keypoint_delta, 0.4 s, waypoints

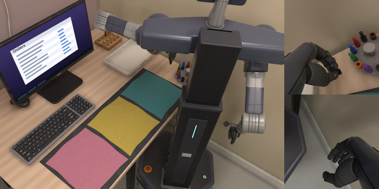R 588 1340 855, -4 96 -29, 12 30 95, 30, tips 15 24 125, 21 69 125, 4 69 125, -12 70 122, -28 72 109. L 206 987 1164, 1 100 4, -43 4 -90, 3, tips 15 -39 125, 24 -58 125, 7 -56 126, -10 -43 56, -22 -41 51. Base. Camera 1843, 3 74 67, 100 -4 0

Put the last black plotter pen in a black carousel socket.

R500500500501502504500499496t500500500i500500500m500500501r500501500l501500500 L573508447501500504499501495t500489497i499505498m499505498r500500500l501501501 B500500500
